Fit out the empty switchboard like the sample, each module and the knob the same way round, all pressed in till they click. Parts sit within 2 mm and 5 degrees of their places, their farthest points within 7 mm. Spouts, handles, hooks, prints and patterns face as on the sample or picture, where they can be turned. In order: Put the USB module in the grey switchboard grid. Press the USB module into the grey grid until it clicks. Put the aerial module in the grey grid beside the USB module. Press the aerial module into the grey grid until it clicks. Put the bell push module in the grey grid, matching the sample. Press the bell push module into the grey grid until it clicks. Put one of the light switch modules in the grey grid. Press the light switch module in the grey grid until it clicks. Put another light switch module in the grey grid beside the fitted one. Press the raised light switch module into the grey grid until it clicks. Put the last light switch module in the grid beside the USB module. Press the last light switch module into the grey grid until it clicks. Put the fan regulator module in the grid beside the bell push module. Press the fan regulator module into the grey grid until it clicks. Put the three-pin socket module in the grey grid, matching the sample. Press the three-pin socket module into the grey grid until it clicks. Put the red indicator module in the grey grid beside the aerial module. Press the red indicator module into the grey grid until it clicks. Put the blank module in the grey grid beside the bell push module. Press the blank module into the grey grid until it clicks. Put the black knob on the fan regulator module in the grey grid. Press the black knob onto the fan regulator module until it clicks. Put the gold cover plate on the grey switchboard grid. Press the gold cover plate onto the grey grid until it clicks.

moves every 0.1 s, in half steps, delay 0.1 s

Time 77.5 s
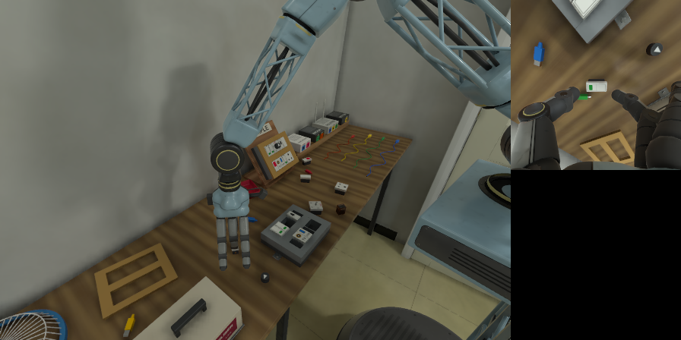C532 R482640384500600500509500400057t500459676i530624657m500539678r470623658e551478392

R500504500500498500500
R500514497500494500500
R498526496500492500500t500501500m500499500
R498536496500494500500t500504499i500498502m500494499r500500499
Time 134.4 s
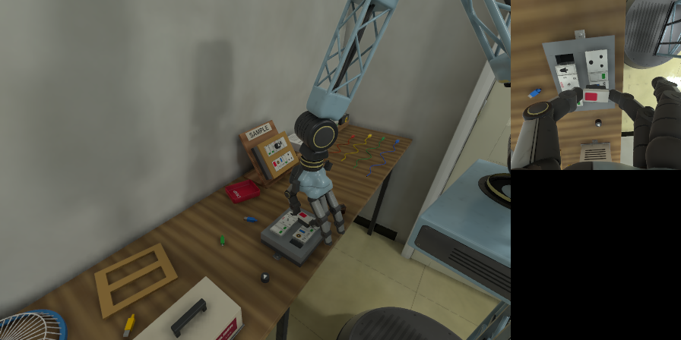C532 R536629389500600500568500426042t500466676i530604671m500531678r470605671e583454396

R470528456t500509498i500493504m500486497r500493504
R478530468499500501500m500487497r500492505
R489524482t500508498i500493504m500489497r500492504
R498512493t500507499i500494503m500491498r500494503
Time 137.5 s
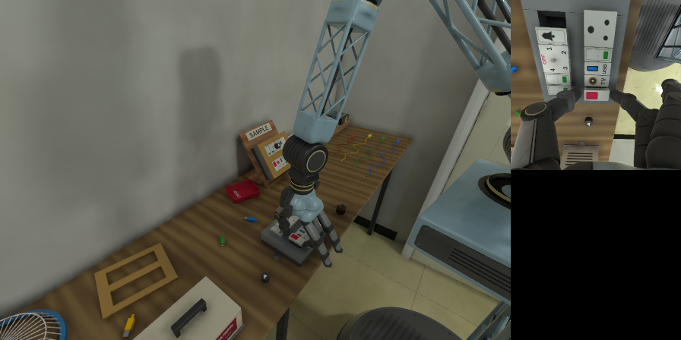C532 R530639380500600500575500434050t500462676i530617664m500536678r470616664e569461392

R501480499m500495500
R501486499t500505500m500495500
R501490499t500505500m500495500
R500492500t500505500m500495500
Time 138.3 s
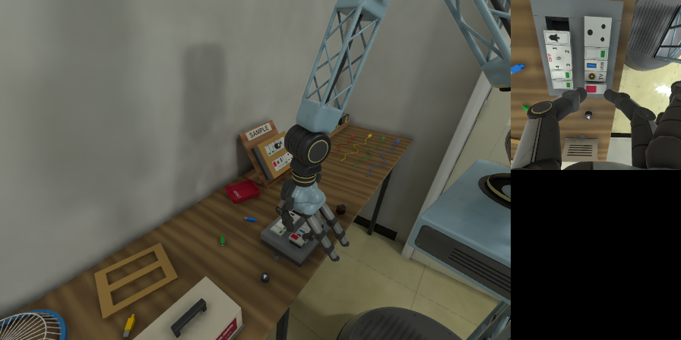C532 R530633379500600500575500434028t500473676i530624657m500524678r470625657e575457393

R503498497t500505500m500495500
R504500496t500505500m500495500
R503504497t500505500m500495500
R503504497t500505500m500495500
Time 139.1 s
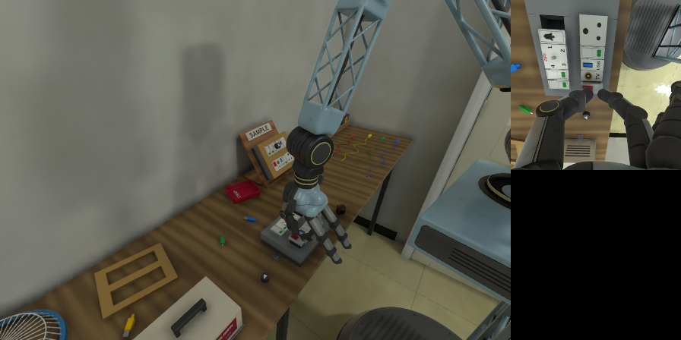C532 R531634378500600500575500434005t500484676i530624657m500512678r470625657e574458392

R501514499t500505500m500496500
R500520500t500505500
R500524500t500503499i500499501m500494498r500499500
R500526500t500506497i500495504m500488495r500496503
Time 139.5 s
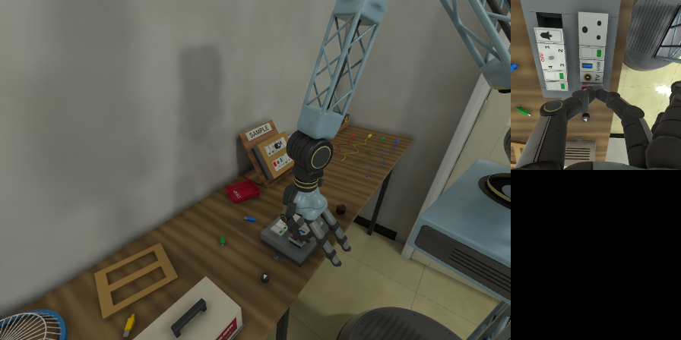C532 R531636378500600500575500434000t500488676i530624657m500509679r470625657e571459391

R501524499t500509496i500493506m500483492r500493506
R501524501i500492506r500493506
R503524500i500492506r500494504
R503528500i500492506r500495504
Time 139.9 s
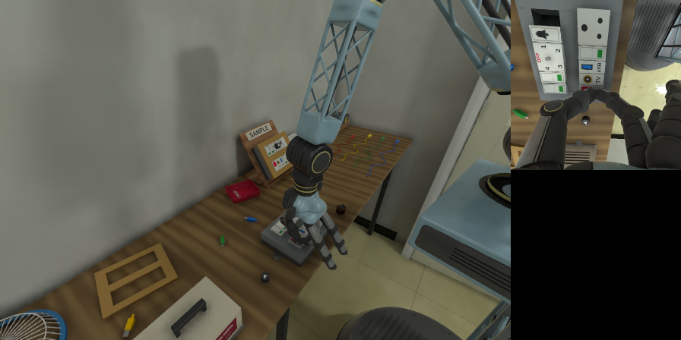C532 R531639378499600500575500434000t500490675i530618662m500507678r470615665e568461390

R503530500i500492505r500495503
Ri500492505r500494504
Ri500492505
Ri500492505r500495503
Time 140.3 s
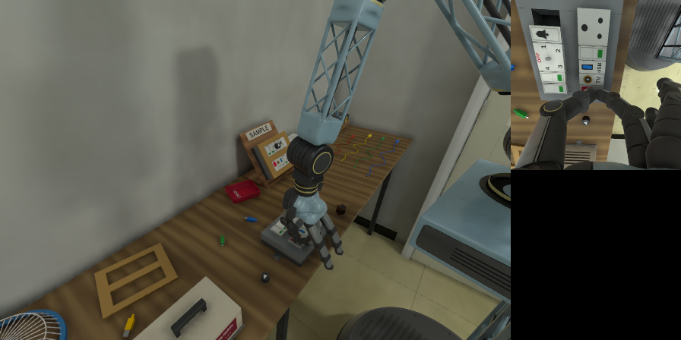C532 R531639378499600500575501434000t500490674i530608669m500508677r470608670e568461389

Ri500492504
R503524500t500507498i500497502m500486495r500500499
R503512500t500500499i500510494m500496498r500510493
R504494507t500492501i500520488m500507500r500515490
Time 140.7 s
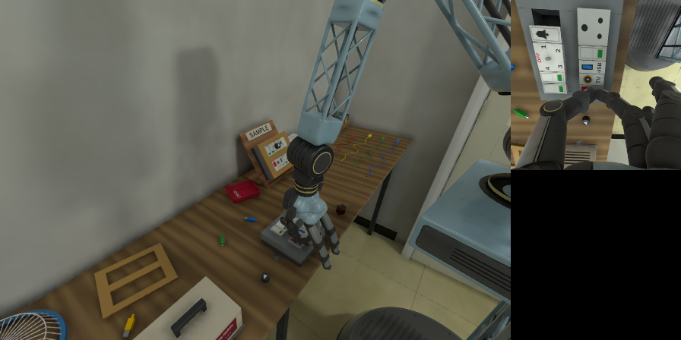C532 R531639378499600501575501434000t500490674i530599674m500508677r470603673e568461389

R506468520499504499500t500490502i500522484m500511501r500516489
R511450546499512499500t500496501i500514489m500505501r500512490
R520452579500520500500t500496501i500505496m500505501
R525468602500528500500t500494500m500506500r500504496
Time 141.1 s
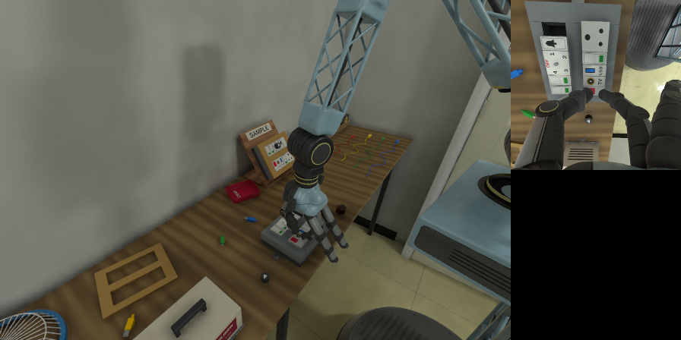C532 R532634382500600500573500431010t500482676i530620661m500515678r470621660e576457394

R527484612499536499500t500491500i500504496m500509500r500503497e554492550
R528494619499540499500t500490500m500510500r500503497
R530498621500538500500
R528500619501534501500r500503497
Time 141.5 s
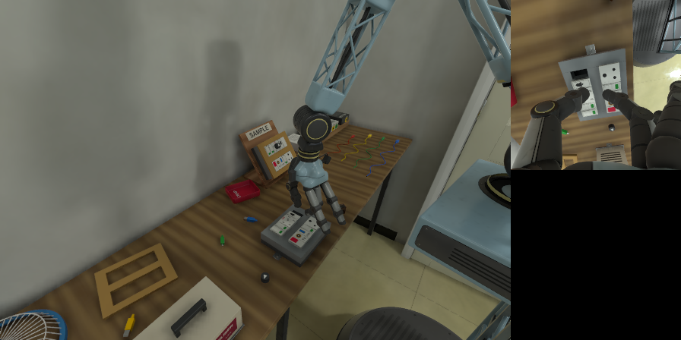C532 R538629405500600499554499416025t500475676i530624658m500524678r470619662e588455405

R528500619503532500500r500503497
R528500619501534499500t500499500r500503497
R528500619500534500500r500503497
R528500619500534500500
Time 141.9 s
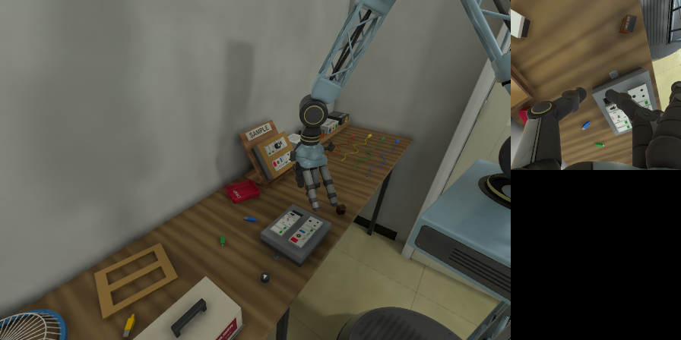C532 R544629431500600500531499405033t500471676i530625657m500527678r470617664e597458416

R528502619501534499500r500505496
R527502615503536500500r500506495
R525500608501536501500r500506495
R523504595501530501500r500505496
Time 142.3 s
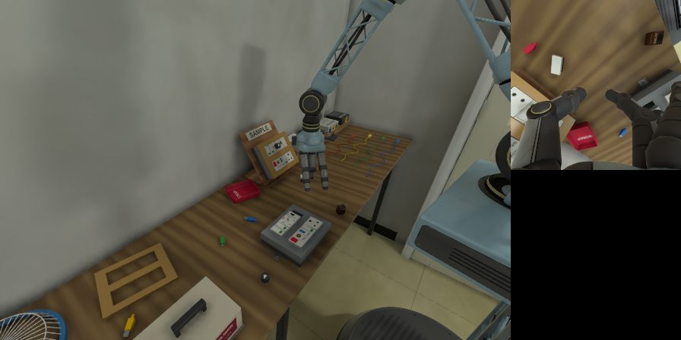C532 R549629456500600499506499400033t500471676i530625657m500527678r470618663e604462426

R518514580503522500500r500505496
R515528560501514499500r500504496
R510542545
R508546532r500503497
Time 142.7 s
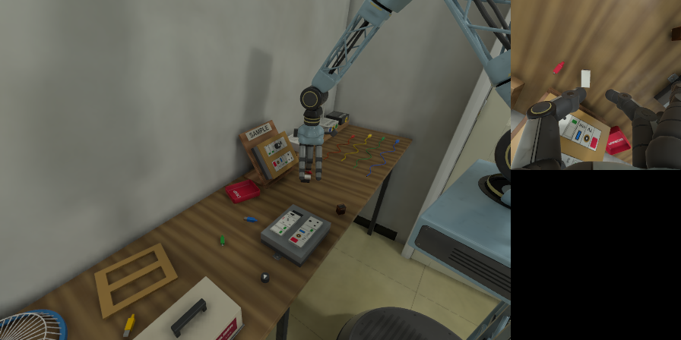C532 R553632473500600499488499401033t500471676i530625657m500527678r470622659e607468434

R504538520r500503497
R500520508
R501508501
Rr500503497
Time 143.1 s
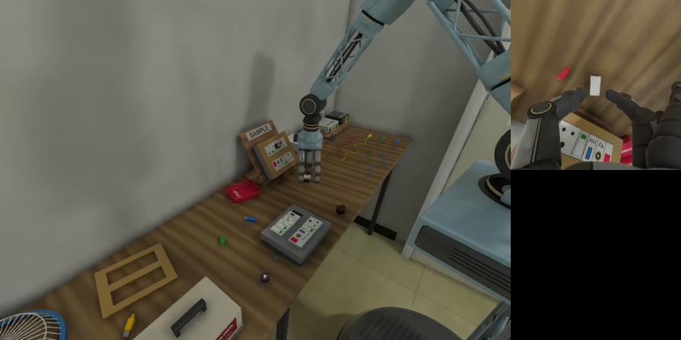C532 R555640478500600499488499401033t500471676i530625657m500527678r470620661e606474440

hold
Rr500503497
R499506499r500503497
R497516500500502500500r500503497
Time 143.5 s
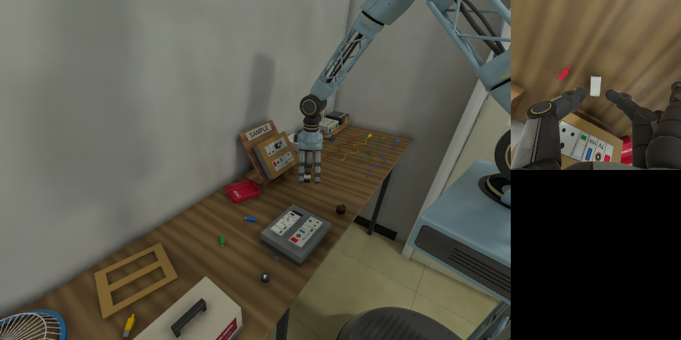C532 R555640478500600500488500401033t500471676i530625657m500527678r470619662e606474439

R497528500t500501500m500498500r500506494
R500536500500502500500t500504499i500498502m500494498r500506495
R501538499t500502500i500500501m500499500r500507494
R500532500t500504500m500497500
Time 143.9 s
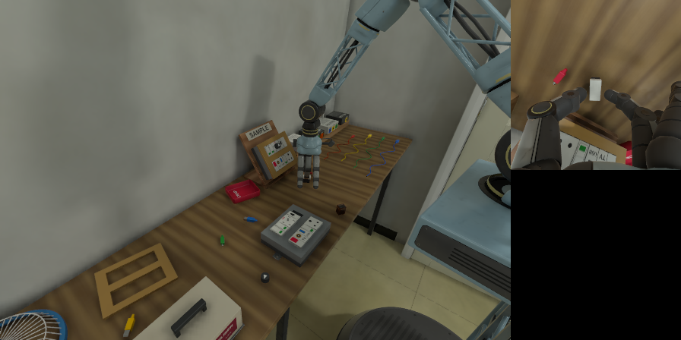C532 R554646478500600499487499401028t500472676i530624657m500524677r470620661e603477442

R499522499t500504500m500497501
Rt500505500m500496500
R500500500t500501500i500501499m500499500r500502498
Rt500503499i500500499m500495498r500501499
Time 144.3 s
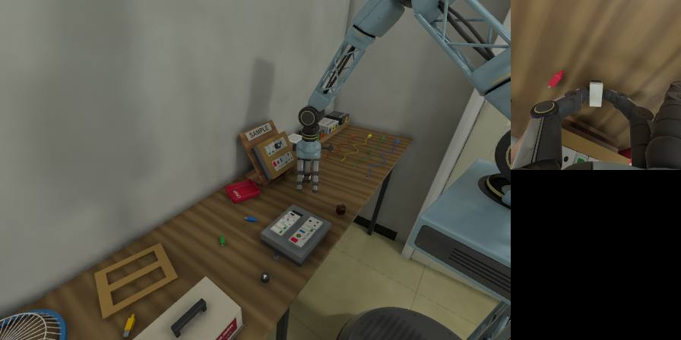C532 R554650478500600500487500401022t500477676i530623658m500521678r470623659e601481443

Rt500507498i500497503m500489497r500497502
Rt500510497i500493505m500485495r500494505
Ri500492506m500488496r500492506
R500494500t500509497i500492506m500487495r500494504
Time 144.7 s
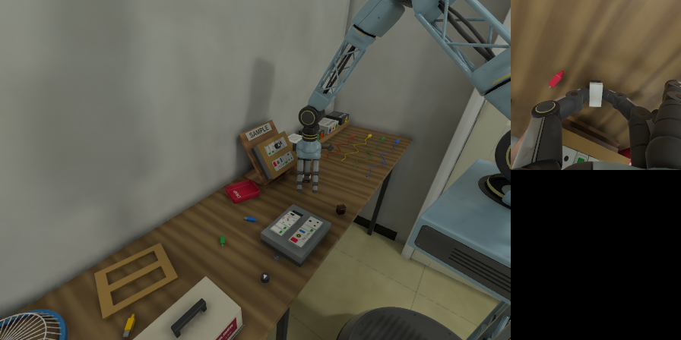C532 R554650478500600500487500401017t500478675i530617664m500519677r470615665e601480443

R500484500i500492505r500496503
R506470497500504500500i500492505r500499500e506476481
R512456492500510500500i500492505r500501499
R528450482500526500500i500492505
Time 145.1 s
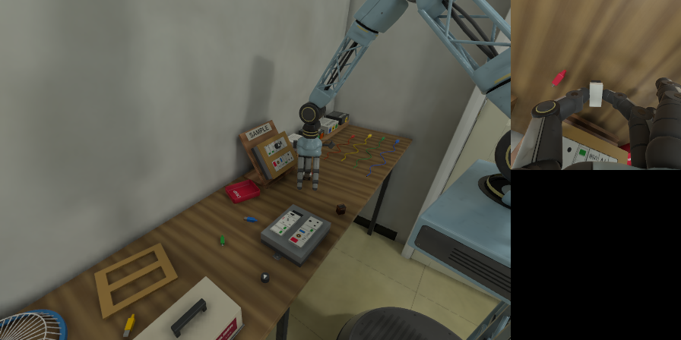C532 R555645478500600500485500401017t500478675i530607670m500519677r470607671e602478441

R547454473500548500500i500493504r500495503
R565468462500566500500
R579482453500574500500
R585492450499576499500
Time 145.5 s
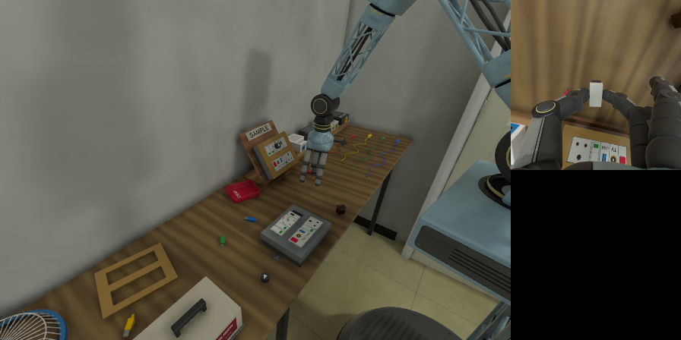C532 R566637471500600500449500414017t500478675i530599675m500519677r470604673e606468433

R582498453499574499500i500498501r500498501
R568506462499564499500
R554516468499550499500
R542530476499532499500r500498501
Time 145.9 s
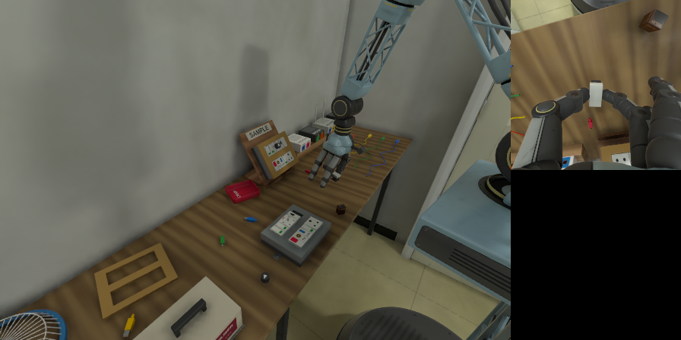C532 R582637462500600500414500449017t500478675i530598675m500519677r470602674e608461426

R533546482
R522548485
R514536491
R507520496
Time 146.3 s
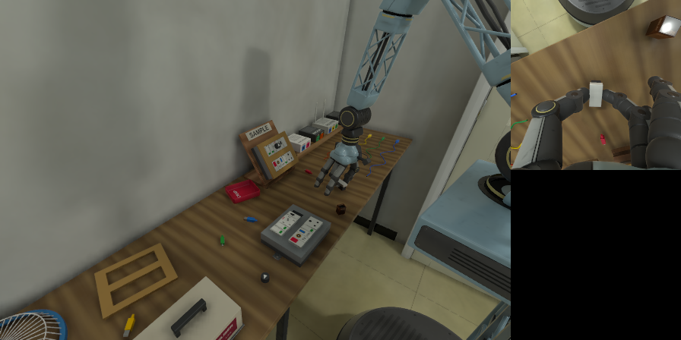C532 R588646459500600499409500458017t500478675i530598675m500519677r470600674e606465431

hold
R500502500
hold
hold
R500504500
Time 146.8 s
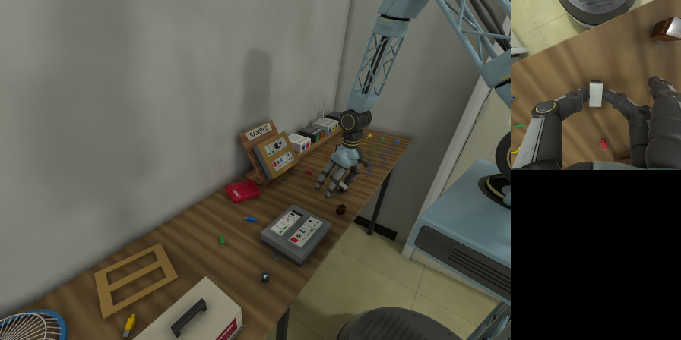C532 R589648458500600500409500458017t500478675i530598675m500519677r470600674e605467432

R500508500
R500510500
R500510500
hold
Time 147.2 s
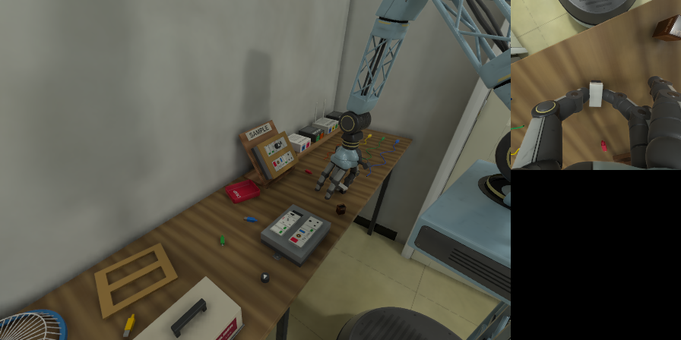C532 R589650458500600499409500458017t500478675i530598675m500519677r470600674e605468433

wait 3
Rt500504499m500493498
Rt500500501m500499500
Rt500499500m500501500
hold
Rt500499499m500501499
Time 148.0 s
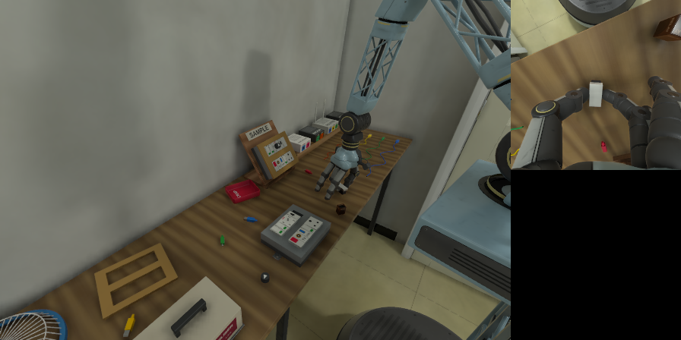C532 R589650458500600500409500458020t500477676i530598675m500520678r470600674e605469434

Rm500501500
Rt500496500m500504500
Rt500496500
Ri500506497r500506497
Rt500498500i500515491m500502500r500514491
R500494500t500498500i500520487m500503500r500514491
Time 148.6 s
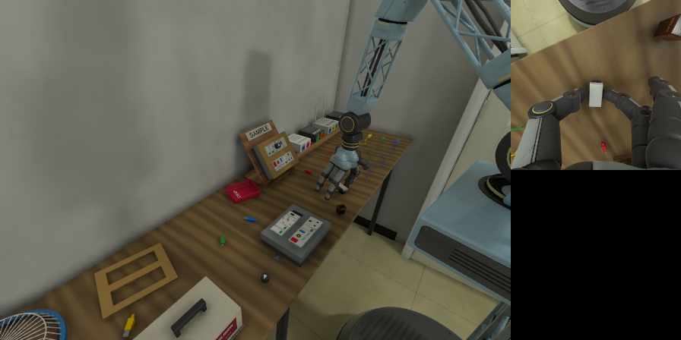C532 R589650458500600499409500458028t500473675i530599675m500524677r470602674e604469434

R500484500i500518487m500503501r500512492
R500474500500506500500i500512491r500511491
R501466499500514500500t500499500i500507494
R501470499500534500500t500496500m500504500r500505496
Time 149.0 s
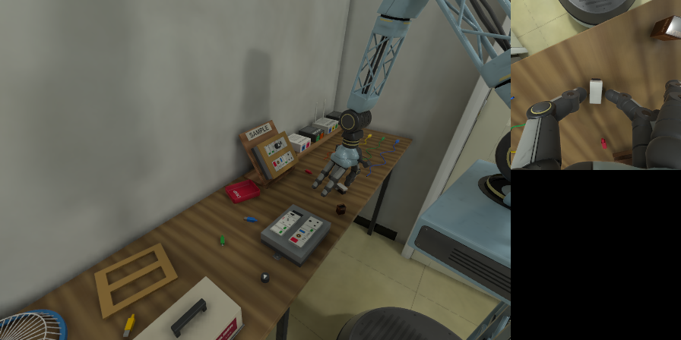C532 R588647458500600500409500459033t500471675i530621661m500527678r470618663e606466432

R500480500500556500500t500492501i500502498m500507500r500505496
R499490499500574500500t500489501m500510500r500505496
R500492500500582500500t500491500m500508500r500504496
R500492500500582500500t500494500m500505500e468494478
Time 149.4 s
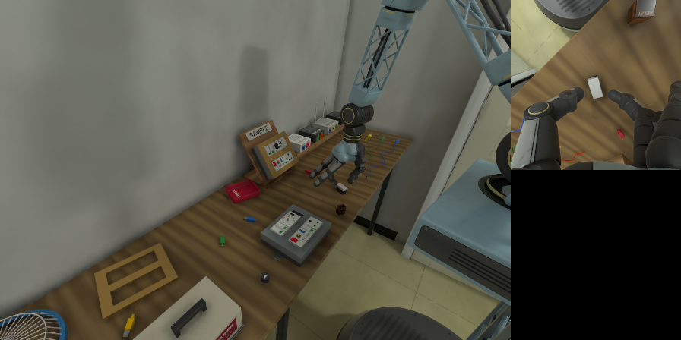C532 R589642458500600500400500495046t500465676i530624657m500534678r470622659e605463427

R501492501500582500500r500503497e465496479
R499494501500582500500r500505496e468496478
R500494500500580500500
R500494500499570499500r500503497
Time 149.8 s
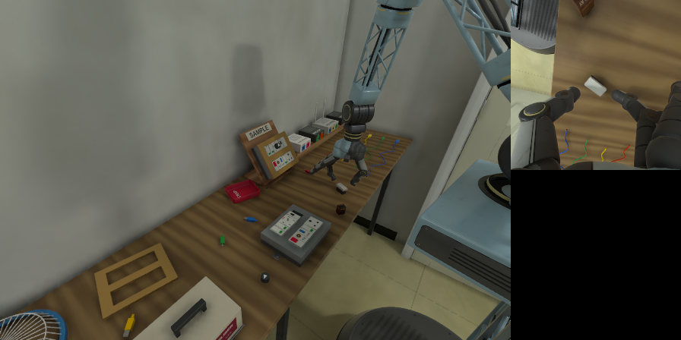C532 R589641458499600500416499554056t500460676i530624657m500539678r470622659e599462423

R500496500499556499500
R500498500501544499500
R500498500501538499500
R499498499500526500500
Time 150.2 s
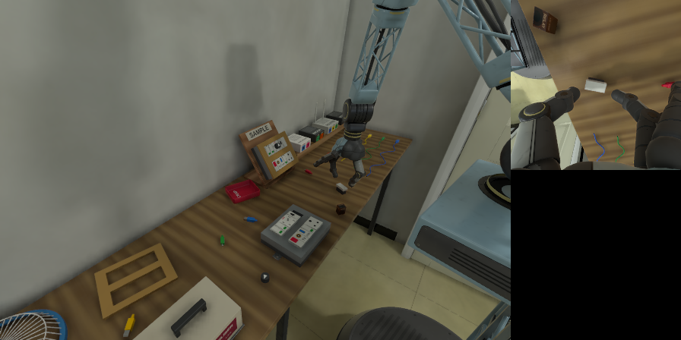C532 R589640459500600500447500585056t500459676i530624657m500539678r470625656e594462419

R500498500500512500500
hold
hold
hold
